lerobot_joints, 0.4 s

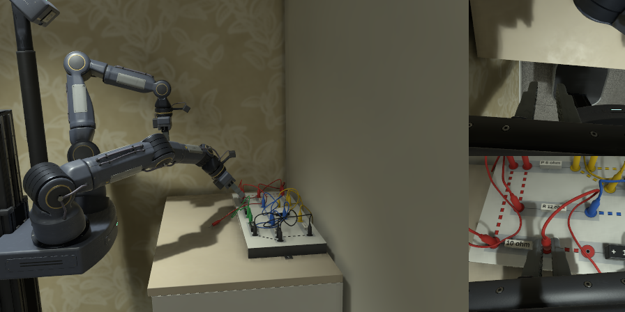R joints -36 94 34 34 -91 55 69, 620 287 873, 65 12 -75, 17 -99 0, 11. L joints 7 -3 0 109 -21 72 -2, 341 322 1068, 1 0 -100, 0 -100 0, 25. Torso joints 514. Base. Camera 462 -1405 1371, 8 98 -20, 100 -9 -3
{"right_j1.pos": -36.2, "right_j2.pos": 93.6, "right_j3.pos": 34.3, "right_j4.pos": 34.1, "right_j5.pos": -91.3, "right_j6.pos": 55.0, "right_j7.pos": 69.2, "right_grip.pos": 10, "left_j1.pos": 7.5, "left_j2.pos": -3.4, "left_j3.pos": 0.2, "left_j4.pos": 108.9, "left_j5.pos": -20.8, "left_j6.pos": 72.2, "left_j7.pos": -1.6, "left_grip.pos": 22, "t1.pos": 514.1, "forward.pos": 0.0, "left.pos": 0.0, "turn_left.pos": 0.0}

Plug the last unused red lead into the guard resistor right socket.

{"right_j1.pos": -36.5, "right_j2.pos": 93.6, "right_j3.pos": 34.0, "right_j4.pos": 33.6, "right_j5.pos": -90.4, "right_j6.pos": 55.3, "right_j7.pos": 68.6, "right_grip.pos": 0, "left_j1.pos": 7.4, "left_j2.pos": -3.6, "left_j3.pos": 0.3, "left_j4.pos": 108.9, "left_j5.pos": -20.8, "left_j6.pos": 72.5, "left_j7.pos": -1.4, "left_grip.pos": 22, "t1.pos": 513.3, "forward.pos": 0.0, "left.pos": 0.0, "turn_left.pos": 0.0}
